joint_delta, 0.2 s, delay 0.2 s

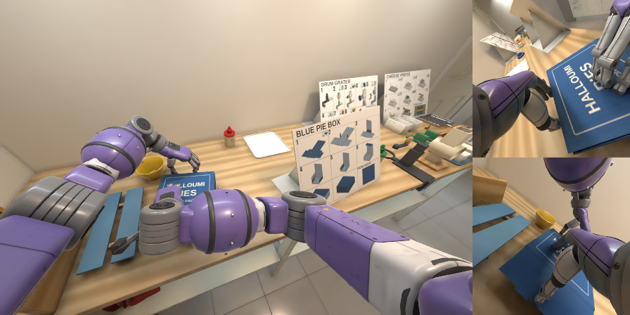R joints 70 8 -79 109 3 -96 75, 443 108 68, 20 3 -98, 97 12 20, 96, tips 14 -14 122, 21 104 125, 5 106 125, -13 107 122. L joints 88 9 -43 32 79 -84 -82, 609 72 58, 0 0 -100, 5 100 0, 52, tips 15 -13 124, 21 -80 125, 4 -80 125, -13 -81 122. Torso joints 471. Base. Camera 148 -20 507, 73 -18 -66, -24 -97 0

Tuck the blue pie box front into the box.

R474527429492336559562500t502503501i500501500m498499500 L492507501519500499508499t500500500i500500500m500500500r501500500 B500500500
